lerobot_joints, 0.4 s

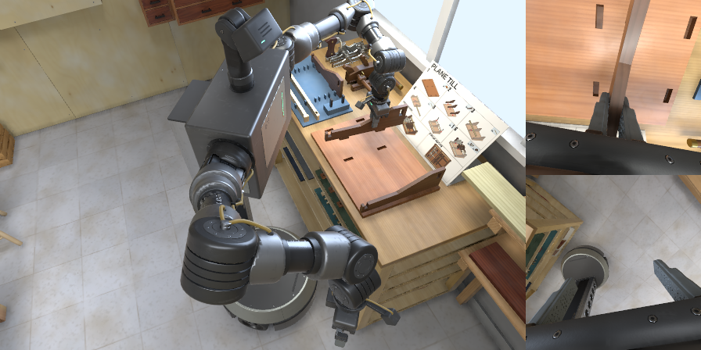R joints -28 133 17 121 -54 22 145, 419 -437 340, 0 0 -100, 0 -100 0, 110. L joints 89 62 -109 119 -73 -9 -5, 405 403 146, 0 0 -100, -50 87 0, 14. Torso joints 890. Base. Camera 393 -713 1216, -25 56 -79, 95 30 -9
{"right_j1.pos": -28.4, "right_j2.pos": 133.1, "right_j3.pos": 16.8, "right_j4.pos": 120.8, "right_j5.pos": -54.4, "right_j6.pos": 22.1, "right_j7.pos": 145.4, "right_grip.pos": 100, "left_j1.pos": 89.3, "left_j2.pos": 62.1, "left_j3.pos": -108.6, "left_j4.pos": 118.7, "left_j5.pos": -73.2, "left_j6.pos": -9.4, "left_j7.pos": -4.8, "left_grip.pos": 12, "t1.pos": 889.8, "forward.pos": 0.0, "left.pos": 0.0, "turn_left.pos": 0.0}

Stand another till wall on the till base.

{"right_j1.pos": -28.4, "right_j2.pos": 132.9, "right_j3.pos": 16.7, "right_j4.pos": 121.0, "right_j5.pos": -54.4, "right_j6.pos": 22.0, "right_j7.pos": 145.4, "right_grip.pos": 100, "left_j1.pos": 83.1, "left_j2.pos": 54.5, "left_j3.pos": -110.5, "left_j4.pos": 110.5, "left_j5.pos": -66.3, "left_j6.pos": -12.5, "left_j7.pos": 1.1, "left_grip.pos": 0, "t1.pos": 890.9, "forward.pos": 0.0, "left.pos": 0.0, "turn_left.pos": 0.0}
